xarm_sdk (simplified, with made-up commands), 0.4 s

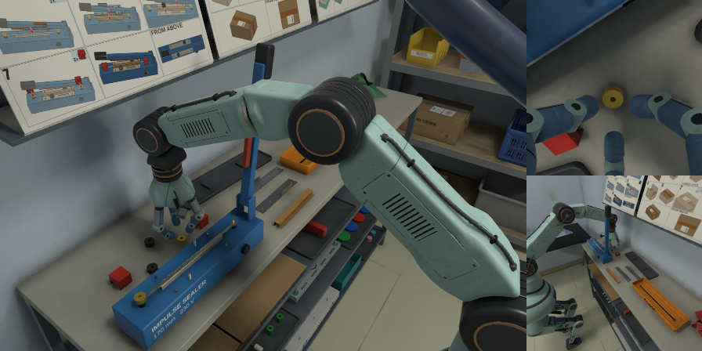R 587 58 884, 0 -5 -100, 87 49 -2, 30, tips 0 -23 146, 20 11 147, -19 11 146. Base. Camera 51 498 1489, 47 -68 -57, -82 -58 1
arm.set_servo_cartesian([587.4, 58.2, 884.4, -178.6, 2.4, 119.6])
arm.set_gripper_position(177)
arm.move_thumb(0.0, -22.9, 146.3)
arm.move_index(20.1, 11.4, 146.7)
arm.move_middle(-19.4, 11.2, 146.3)
base.move(0.0, 0.0, 0.0)

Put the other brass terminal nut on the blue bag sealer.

arm.set_servo_cartesian([585.3, 58.1, 872.5, -178.6, 2.4, 119.4])
arm.move_thumb(0.0, -22.2, 146.1)
arm.move_index(19.4, 11.3, 146.6)
arm.move_middle(-18.9, 10.9, 146.2)
